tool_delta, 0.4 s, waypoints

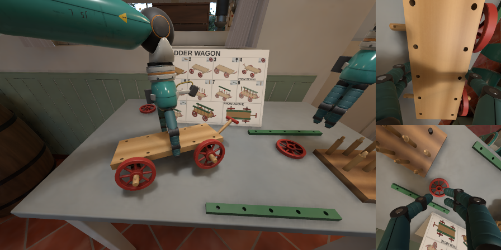R 351 167 265, 0 100 1, -85 0 -53, 21, tips 0 -20 146, 12 19 147, -12 18 147. L -44 224 250, 8 98 -21, 29 -22 -93, 98, tips 0 59 146, 12 -56 147, -12 -56 147. Base. Head -3 36. Camera 1049, 0 58 81, 100 0 0

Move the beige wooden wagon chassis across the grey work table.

R500500500500500500499t500500500i500500500m500500500 L500500499500500500485t500475500i500523500m500522500 B501503488 E500500
